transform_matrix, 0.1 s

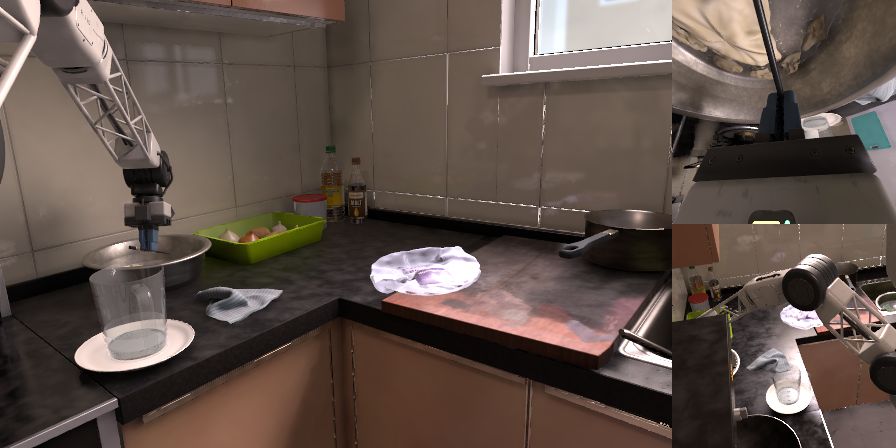R 627 709 109, -23 -24 -94, 71 -70 0, 6. Camera 92 -402 413, 71 66 -23, 67 -74 -5
matrix: 0.665 0.709 -0.234 0.627 0.669 -0.705 -0.236 0.709 -0.332 0.000 -0.943 0.109; gripper: 0.006

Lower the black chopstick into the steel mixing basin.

gripper: 0.000
